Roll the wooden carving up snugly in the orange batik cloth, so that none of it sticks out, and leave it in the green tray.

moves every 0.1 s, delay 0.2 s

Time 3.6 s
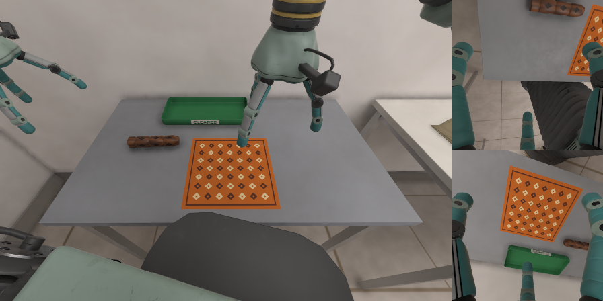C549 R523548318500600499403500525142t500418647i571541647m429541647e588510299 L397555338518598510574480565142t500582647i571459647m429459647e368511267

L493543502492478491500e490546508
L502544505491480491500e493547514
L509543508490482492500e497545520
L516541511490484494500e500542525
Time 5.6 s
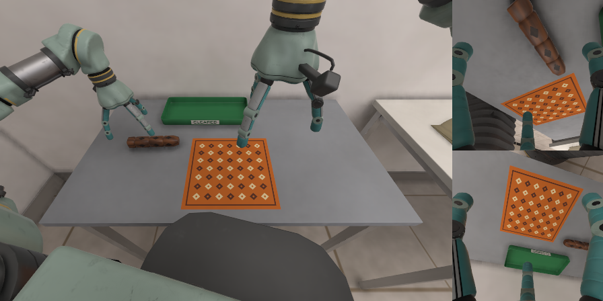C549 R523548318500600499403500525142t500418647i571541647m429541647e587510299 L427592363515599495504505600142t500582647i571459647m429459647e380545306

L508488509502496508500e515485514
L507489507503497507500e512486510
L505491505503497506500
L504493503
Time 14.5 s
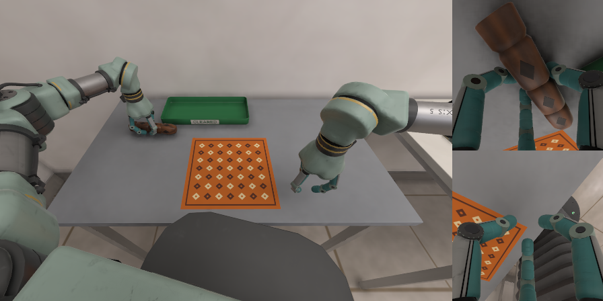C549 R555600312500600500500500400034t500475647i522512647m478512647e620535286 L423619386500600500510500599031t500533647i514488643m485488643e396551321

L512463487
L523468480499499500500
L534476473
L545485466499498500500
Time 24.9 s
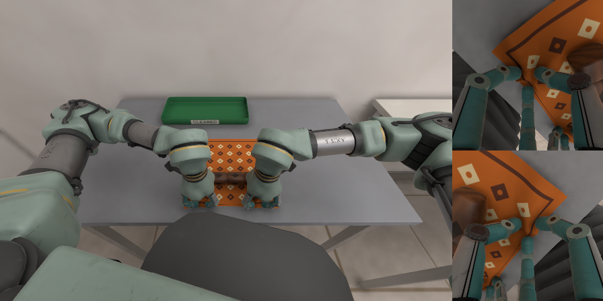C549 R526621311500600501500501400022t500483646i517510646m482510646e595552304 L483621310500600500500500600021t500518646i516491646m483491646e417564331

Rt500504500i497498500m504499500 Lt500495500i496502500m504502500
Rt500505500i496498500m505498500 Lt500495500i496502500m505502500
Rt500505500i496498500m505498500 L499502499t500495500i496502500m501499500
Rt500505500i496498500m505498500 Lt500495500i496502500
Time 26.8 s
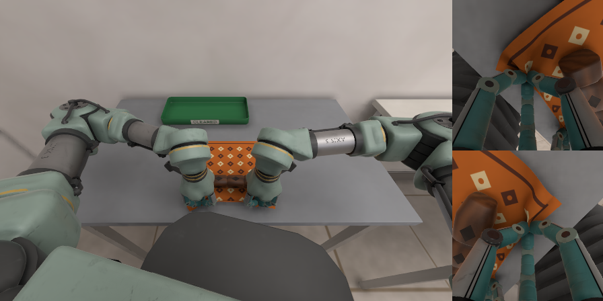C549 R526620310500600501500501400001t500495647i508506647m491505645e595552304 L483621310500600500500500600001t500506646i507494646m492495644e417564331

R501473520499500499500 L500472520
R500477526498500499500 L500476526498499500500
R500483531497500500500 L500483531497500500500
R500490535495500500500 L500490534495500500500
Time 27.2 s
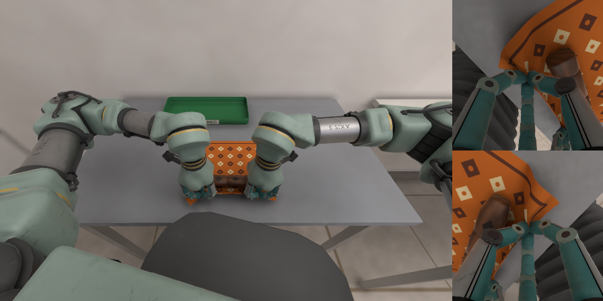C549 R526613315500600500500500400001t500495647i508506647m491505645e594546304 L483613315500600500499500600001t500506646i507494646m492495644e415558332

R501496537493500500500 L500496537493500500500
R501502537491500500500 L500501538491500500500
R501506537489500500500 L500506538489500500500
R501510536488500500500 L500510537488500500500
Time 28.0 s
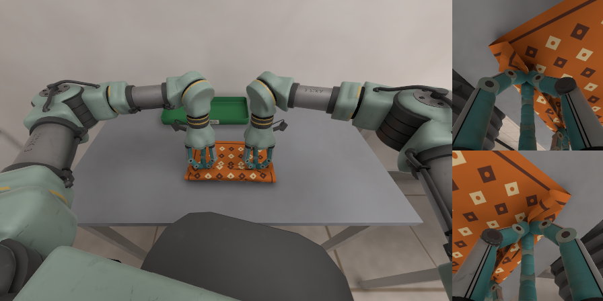C549 R526612339500598479500479402001t500495647i508506647m491505645e581544309 L483612339500598479499521598001t500506646i507494646m492495644e415554332

R500513505494500500500 L501514505493500500500
R501508501497500500500 L500507501
L501503499
hold
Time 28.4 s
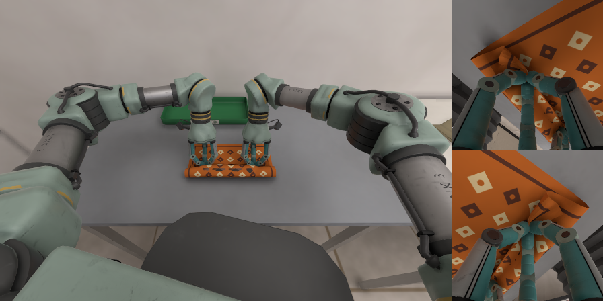C549 R526618344500594467500467406000t500495647i507506647m491505645e571548311 L483618344501594466499534594001t500506646i507494646m492495644e420557333

hold
hold
hold
hold
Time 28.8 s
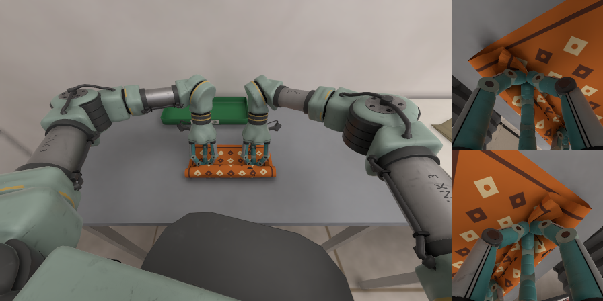C549 R526619345500594466500466406000t500495647i507506647m491505645e570548312 L483619344501594465499535594001t500506646i507494646m492495644e420558333

hold
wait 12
R501499499t500520486i476484480m523487483 L501498499t500480487i476515481m521512485
R501498499t500507494i489491491m511494493 Lt500493494i489508491m509506494
R501497500t500492499i503500499m497502500 L501497500500501500500t500507499i504500499m497498501
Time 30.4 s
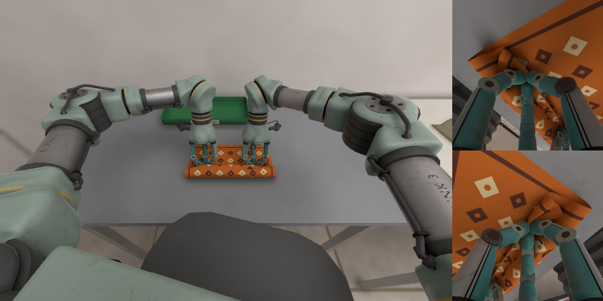C549 R526619345500594466500466406000t500495647i507506647m491505645e570548312 L483619344501594465499535594001t500506646i507494646m492495644e420558333

R501496500t500488500i508503500m493504501 L501497500t500511500i508497500m493496502
R501496500t500487501i509504501m491506503 L501495501t500511501i509495501m491494503
R501494500t500493501i507504501m494504502 L501494501501500500500t500507501i507496502m494496502
R500490500502501500500t500498500i502501501 L501490501503500501500t500502500i503498501
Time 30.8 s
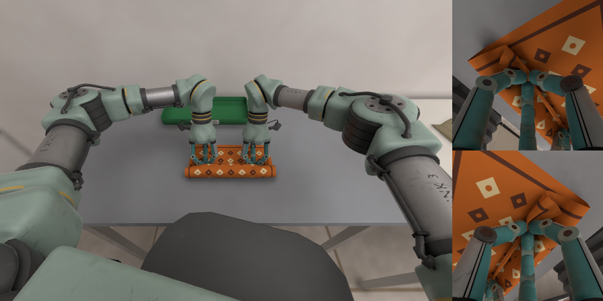C549 R526619345500594466501466406007t500488646i510506645m490506645e570548312 L483619345500594465500535594007t500512645i510495645m490494645e420557333

R500485500505501500500t500501500 L501485500505500501500t500499500
R501480499509500500500 L501480498509500500500
R501477496513500500500 L501477496513500500500
R501478491519500500500m501500500 L501477491520500500500
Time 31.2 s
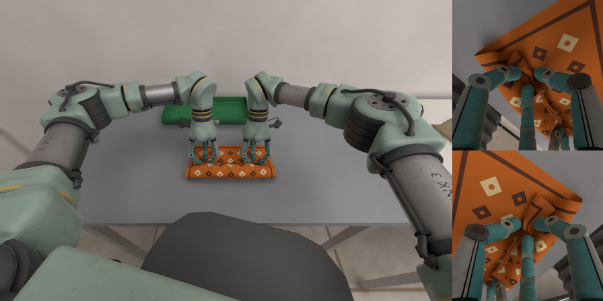C549 R526616346500595468500468405021t500481647i516509647m484509647e571546311 L483616345500595468500532595021t500519646i516491647m484491646e420555333

R501480485526500500500 L500479486526500500500
R501483481531500500500 L500483481531500500500
R500484479532500501500e536494487 L500485479532500500500
R499488481527500501500 L501489481527500500500
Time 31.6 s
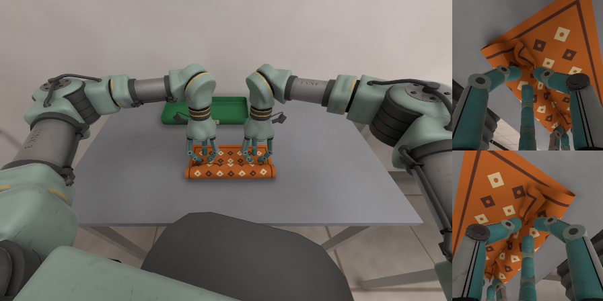C549 R526610344501599488500488401020t500482647i515509647m484509647e581540309 L483609344500599488500512599020t500518646i516491647m484491647e416551332

R499491485520500501500 L501491486519500500500
R500496491511500501500 L501496492510500500500
R500498496
hold
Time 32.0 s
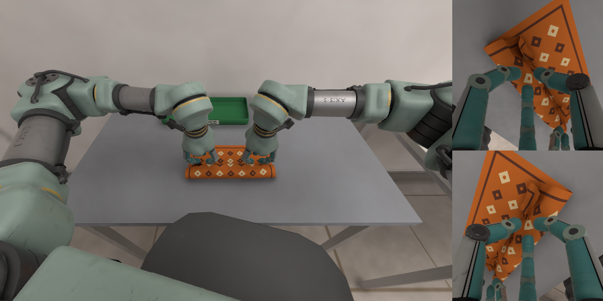C549 R526606340500598522500522402020t500482647i515509647m485509647e591539306 L483606339500598522500478598020t500518646i516491647m484491647e414548332

hold
hold
hold
hold
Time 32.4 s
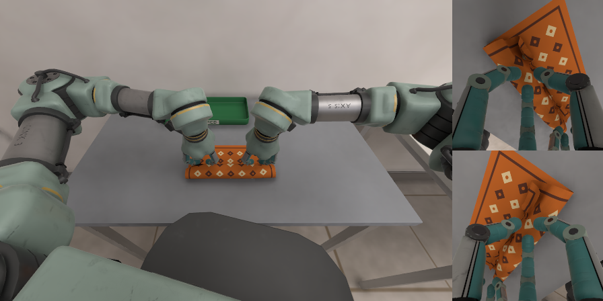C549 R526605339500597526500526403020t500482647i515509647m485509647e592538305 L483605339500597525500475597020t500518646i516491647m484491647e414547332

R508497499499500500500t500494500i505503500m494503500 L505498498t500507500i506497500m494497500
R516494498497500500500t500485500i513508500m487507500 L509498497501500500500t500516500i513493500m487493500
R530490498495500500500t500478500i519511500m481511500 L516498495t500523500i519489500m481489500
R542486497493500500500t500476500i522513500m479512500 L521498494t500525500i523487500m477487500
R551484497492500500500 L525498493t500526500i524486500m476486500
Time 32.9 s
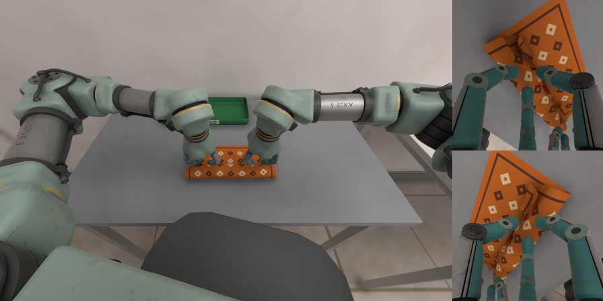C549 R528605339500597524500524403032t500476647i520511647m480512647e594538304 L485605338500597525500475597033t500525647i521488647m479488647e416547332

R555482496491500500500 L526498492t500522500i521488500m479488500
R556482496491499499500 L525499492
R556482496490499499500m498501500 L524499492
R554483496491500499500 L524499493
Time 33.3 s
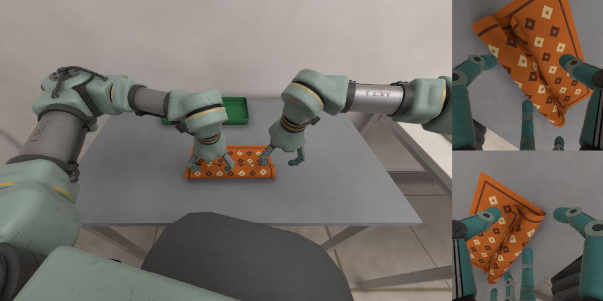C549 R543600338500599515500515401078t500452647i541524647m460523647e605534297 L492605337500597526500474597096t500557647i548472647m452472647e424547335

R550484496491500500500 L524498493
R540487496493500500500 L521498494
R529490497495500500500 L515500494
R515494498 L508508494
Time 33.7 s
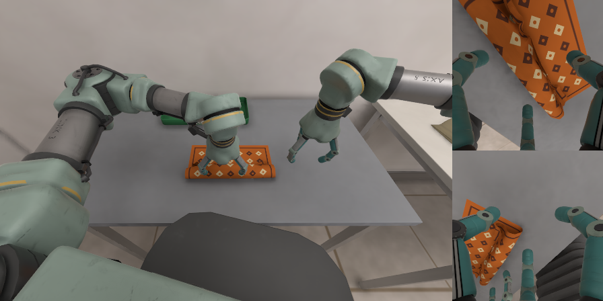C549 R562594337500600505501505400080t500452647i542524647m459524647e615530288 L500605334500597526500474597110t500563647i555469647m446469647e433547338

R506496499 L503516494
L500523495
L499526497
L499526499
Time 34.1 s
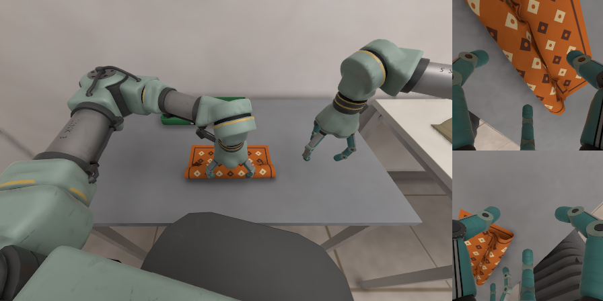C549 R569592336500600500501500400081t500452647i542524647m459524647e618528285 L504607333500597526500474597110t500563647i555469647m445469647e438549338

L500524502
L500516507
L499508511
L499496513
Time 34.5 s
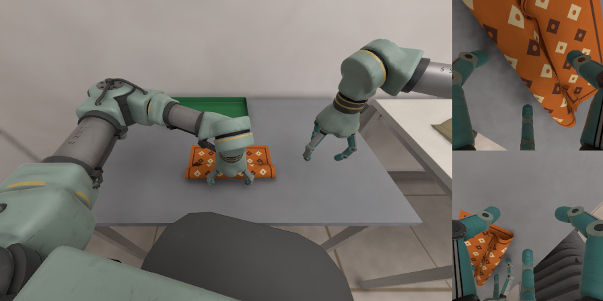C549 R570592336500600500501500400081t500452647i542524647m459524647e618528285 L504617332500597526500474597110t500563647i555469647m445469647e438555338

L499489512
L500483514
L500482516
L500483520
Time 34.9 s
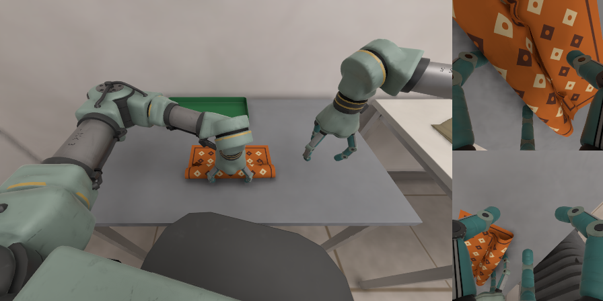C549 R570592336500600500501500400081t500452647i542524647m459524647e618528285 L504617336500597526500474597110t500563647i555469647m445469647e437556338

L500487521
L499497508
L499507493
L499517488
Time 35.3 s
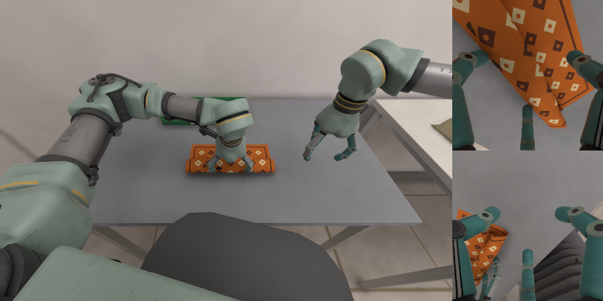C549 R570592336500600500501500400081t500452647i542524647m459524647e618528285 L505612343500597526500474597110t500563647i555468647m445468647e435552338

L500519493
L500515503
L500508510
L499497513
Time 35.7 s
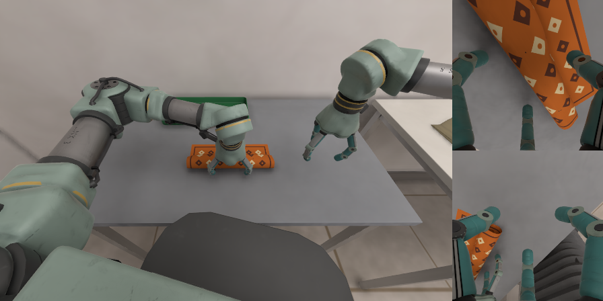C549 R570592336500600500501500400081t500452647i542524647m459524647e618528285 L504616342500597526500474597110t500563647i555469647m445468647e436555338

L499489513
L500483514
L500482516
L500484520
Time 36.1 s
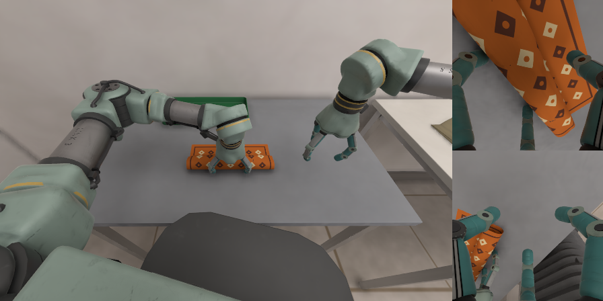C549 R570592336500600500501500400081t500452647i542524647m459524647e618528285 L504618345500597526500474597110t500563647i555469647m445468647e435555337

L499487521
L499497508
L499507493
L499517488
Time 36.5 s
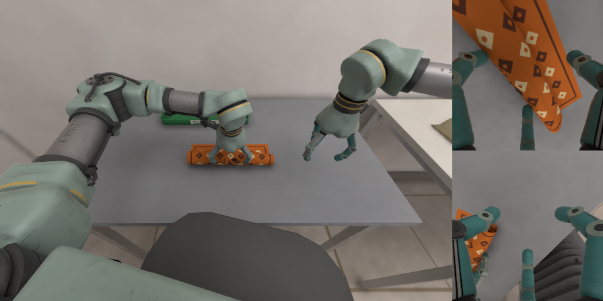C549 R570592336500600500501500400081t500452647i542524647m459524647e618528285 L505612352500597526500474597110t500563647i555468647m445468647e435551338

L500519493
L500515503
L500507511
L499497513
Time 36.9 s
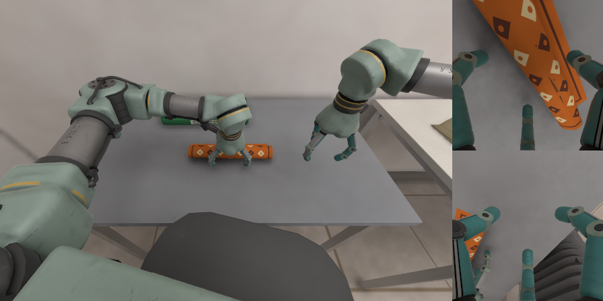C549 R570592336500600500501500400081t500452647i542524647m459524647e618528285 L504617351500597526500474597110t500563647i555468647m445468647e435554338

L499488513
L500483514
L500482516
L500484520
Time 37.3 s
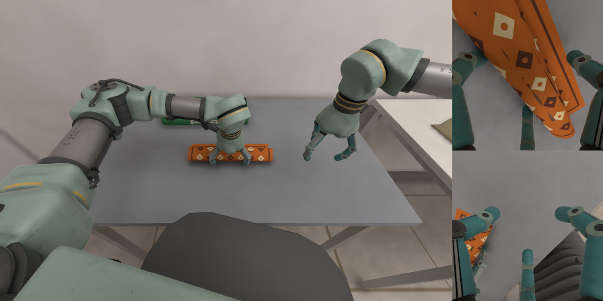C549 R570592336500600500501500400081t500452647i542524647m459524647e618528285 L504618354500597526500474597110t500563647i555468647m445468647e435555337

L500487520
L500497508
L499507493
L499517488
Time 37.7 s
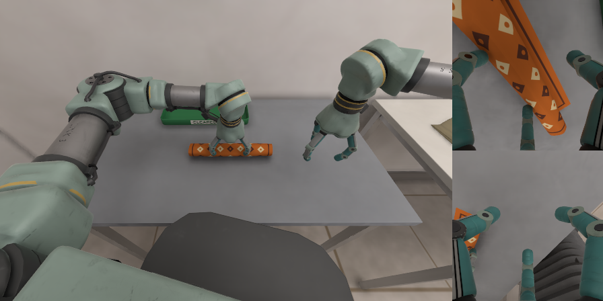C549 R570592336500600500501500400081t500452647i542524647m459524647e618528285 L505612361500597526500474597110t500563647i555468647m445468647e435551338

L499519493
L499515503
L500507510
L500497513
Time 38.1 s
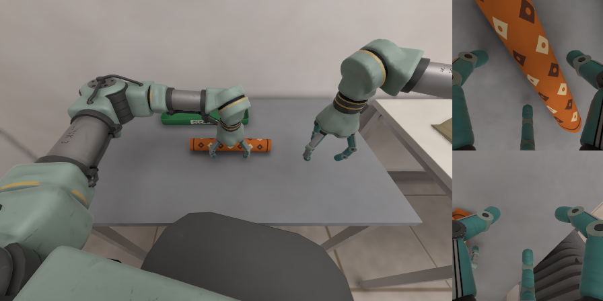C549 R570592336500600500501500400081t500452647i542524647m459524647e618528285 L505617360500597526500474597110t500563647i555468647m445468647e435554338

L500489513
L500483514
L499482516
L499483520
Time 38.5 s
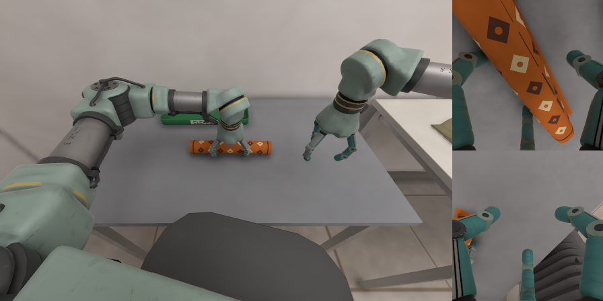C549 R570592336500600500501500400081t500452647i542524647m459524647e618528285 L505617363500597526500474597110t500563647i555468647m445468647e435554338

L499487521499501500500
L500496511493501500500
L500506498486500500500
L500514492481500500500
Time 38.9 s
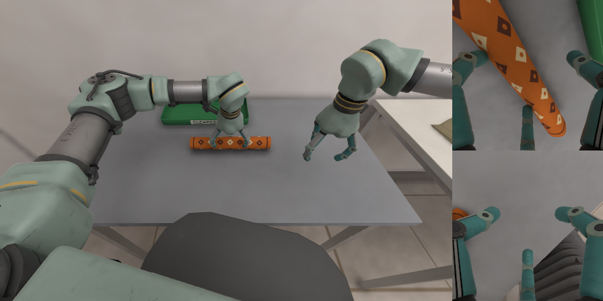C549 R570592336500600500501500400081t500452647i542524647m459524647e618528285 L504612370500597526500474597110t500563647i555468647m445468647e436551338

L500517493480500500500
L499512496486500500500
hold
L499500498
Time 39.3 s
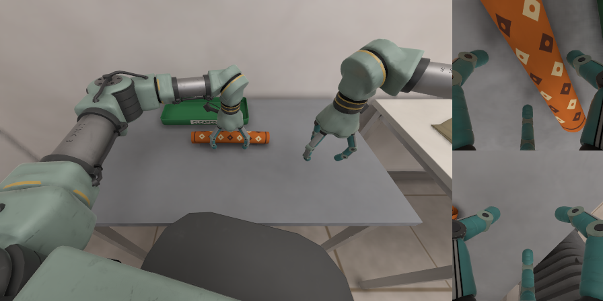C549 R570592336500600500501500400081t500452647i542524647m459524647e618528285 L505616369499600506500494600110t500563647i555468647m445468647e440553338

hold
hold
hold
hold
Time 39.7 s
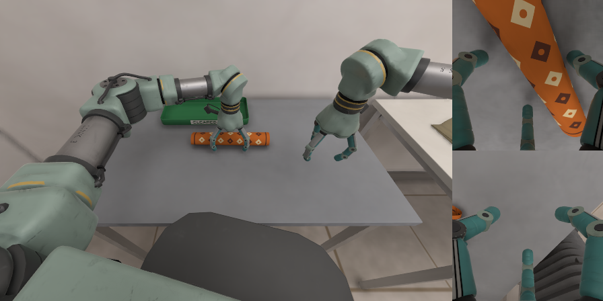C549 R570592336500600500501500400081t500452647i542524647m459524647e618528285 L505618368500600500500500600110t500563647i555468647m445468647e441554338

R499499499 L499499500
hold
hold
R499499499 L499499499
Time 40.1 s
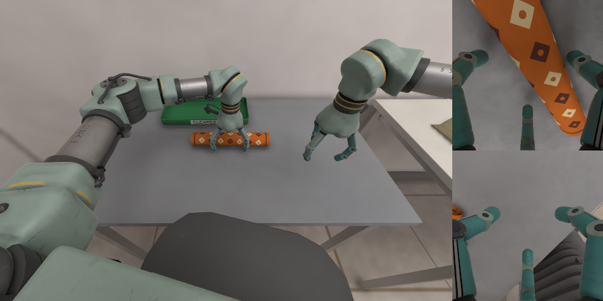C549 R570592336500600500501500400081t500452647i542524647m459524647e618528285 L505618368500600500500500600110t500563647i555468647m445468647e441554338

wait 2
L499502501500499499500t500490500i493504500m507504500
L499505503t500486500i490505500m510506500
L499508504i490505500m510506500
L499507504500499500500t500495500i490506500m510506500
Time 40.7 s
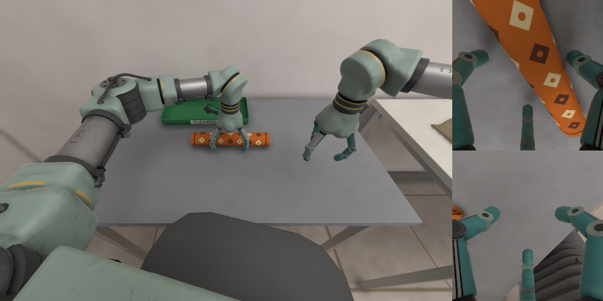C549 R569592336500600500501500400081t500452647i542524647m459524647e618528285 L504618369500600500500500600107t500561647i554469647m446469647e441554338

L499505502t500498500i490506500m510506500
Lt500497500i490506500m510506500
Lt500494500i490506500m511506500
Lt500488500i489506500m511506500
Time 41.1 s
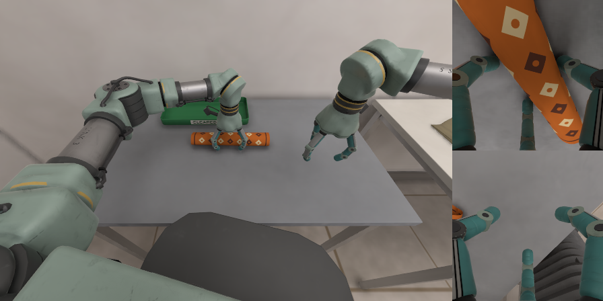C549 R569592336500600500501500400081t500452647i542524647m459524647e618528285 L504621370500600500499500600079t500550647i541476647m459477647e441556338

Lt500488500i490506500m505503500
Lt500488500i495503500m505503500
Lt500497499i496503499m505503499
Lt500490497i487508495m515509495
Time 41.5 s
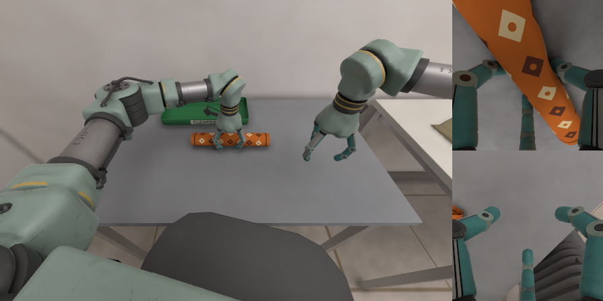C549 R569592336500600500501500400081t500452647i542524647m459524647e618528285 L504621371500600500499500600054t500539647i529483647m471483647e441556338

Lt500484495i479512491m522513491
Lt500481494i480513490m521513490
Li485512493
Li491511495m510512494
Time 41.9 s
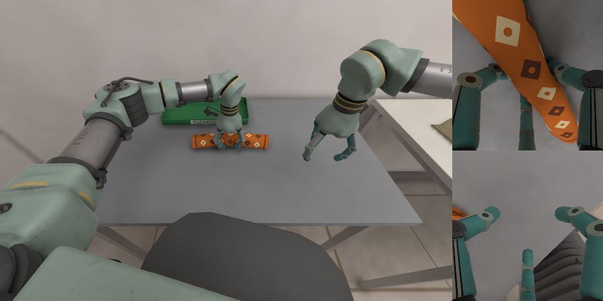C549 R569592336500600500501500400081t500452647i542524647m459524647e618528285 L504621370500600500499500600041t500537647i519485645m481485645e441556338

Lt500482495i494510497m506511497
Lt500483496i497509498m503510498
Lt500485496i498508498m501509498
L500497499t500487497i500507499m499508499
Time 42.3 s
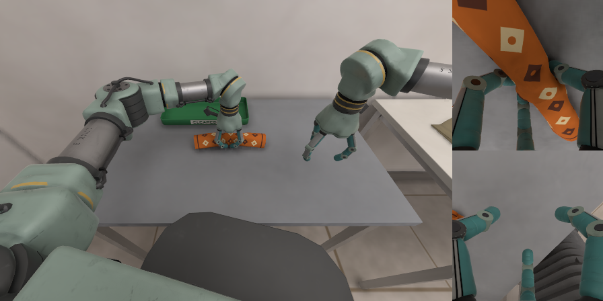C549 R569592336500600500501500400081t500452647i542524647m459524647e618528285 L504621370500600500499500600033t500537647i512485643m489486643e441556338

Lt500489497i503506500m497506500
Lt500490498i504505501m496505501
Lt500491498i505504501m495504501
Lt500492499i505504502m495504501
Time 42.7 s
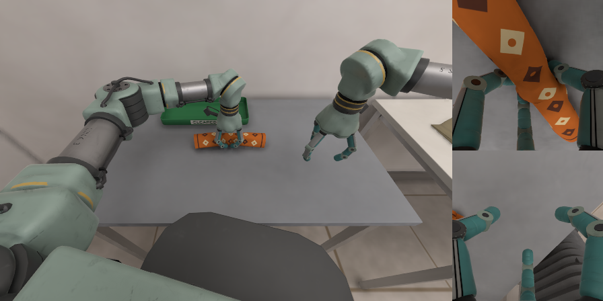C549 R569592336500600500501500400081t500452647i542524647m459524647e618528285 L504621370500600500499500600034t500537647i513485643m488486643e441556338

Lt500493499i504503501m496504501
Lt500494499i504503501m497503501
Lm497503500
hold
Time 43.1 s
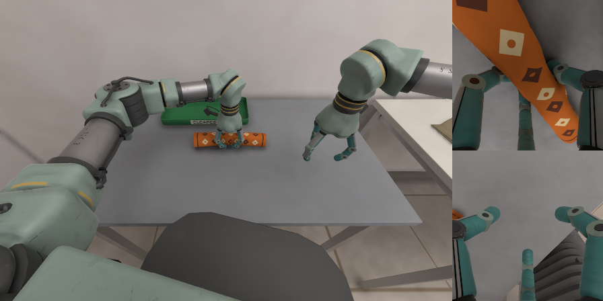C549 R569592336500600500501500400081t500452647i542524647m459524647e618528285 L504621370500600500499500600038t500536647i518485646m483486645e441556338

L499496499t500496499i503502500m496502500
L499492499
L499486500
L499477500t500494499i500503500m501504500
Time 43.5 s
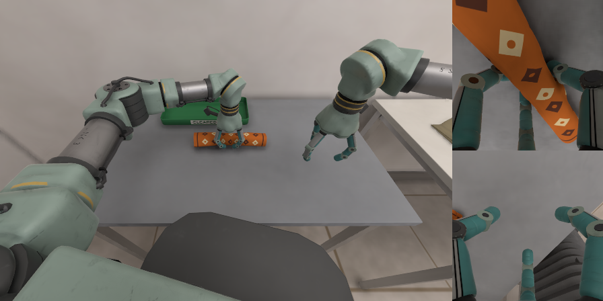C549 R569592336500600500501500400081t500452647i542524647m459524647e618528285 L504621370500600500499500600041t500536647i520485646m481485646e441556338

L499468501t500492498i497504499m504505499
L499461501i497505498
L497460504t500495499i501502500m500503500
L493463509501500500500
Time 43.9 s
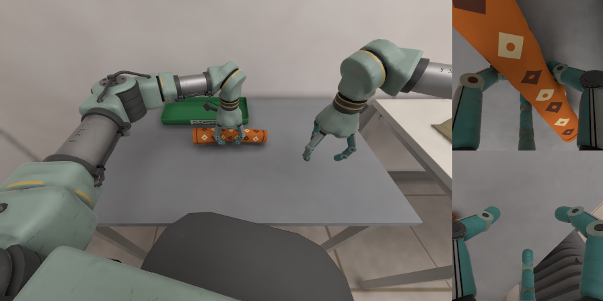C549 R569592336500600500501500400081t500452647i542524647m459524647e618528285 L504615371500600500499500600042t500536647i521485646m479485647e441552338

L487470517502500500500t500496499
L480479526504500500500m499503499
L475487533506500500500
L471493538507500500500i501502500
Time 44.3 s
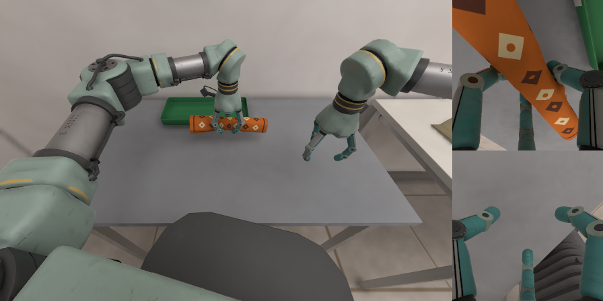C549 R569592336500600500501500400081t500452647i542524647m459524647e618528285 L502602374500600501499499600042t500536647i521485646m480485647e440544339

L469495541508500500500t500495499i501503500m500503500
L467496542508500500500t500494498i499504499m501504499
L466497543508500500500m502504499
L467497542508500500500t500494499
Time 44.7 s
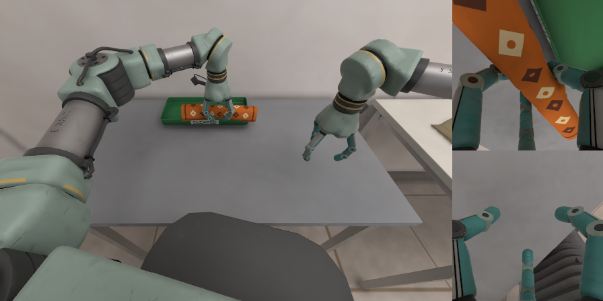C549 R569592336500600500501500400081t500452647i542524647m459524647e618528285 L493599387500600508499492600042t500536647i521485646m479485646e437541338

L469500541507500500500t500492499i497505499m503505499
L473503539507500500500t500491498i496505498m505506498
L478507536506500500500m504506498
L485510530t500492498i498504499m502505498
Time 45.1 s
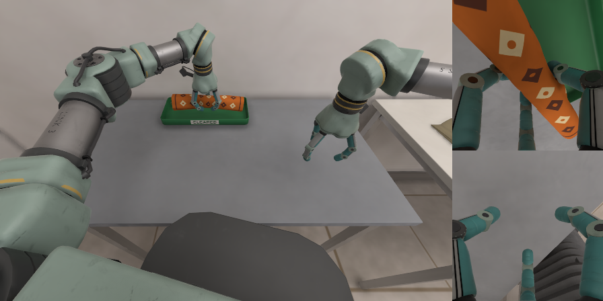C549 R569592336500600500501500400081t500452647i542524647m459524647e618528285 L482599402500599517499483599042t500536647i521485646m480485646e436542338

L490511522503500500500t500494499i500504500m500504499
L496510514i501503500
L498507507t500495499i502503500m499504500
Lm498503500
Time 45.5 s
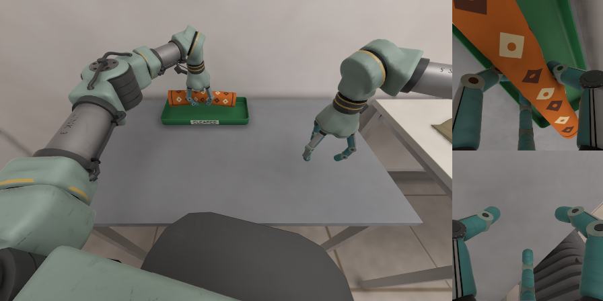C549 R569592336500600500501500400081t500452647i542524647m459524647e618528285 L476603414501598521499479598040t500536647i519485646m481485646e442545338

hold
Li502502500
Lt500496499
hold
